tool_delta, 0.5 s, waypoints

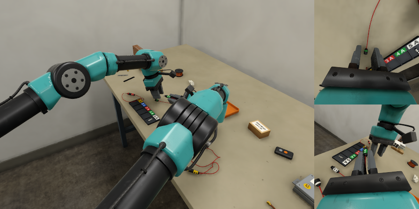R 46 505 728, -85 2 53, 45 -50 74, 9. L -17 553 845, 24 97 -4, -38 6 -92, 29. Camera 600, -2 59 81, 100 4 0

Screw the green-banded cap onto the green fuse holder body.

R500500500500500500491 L499500517500500500492
